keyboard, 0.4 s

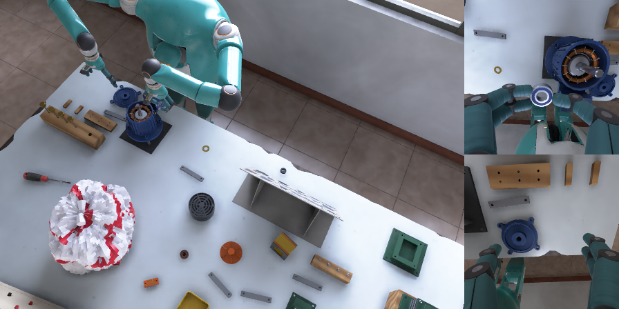R -553 1381 1103, 0 100 1, -88 -1 47, 126, tips 0 -74 145, 12 73 147, -12 73 147. L -251 1286 889, 0 100 1, -88 0 47, 26, tips 0 23 129, 12 -20 130, -12 -20 130. Base. Camera 1529, 3 89 46, 100 -4 0

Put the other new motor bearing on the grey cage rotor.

L> a83 r13 w14 x15
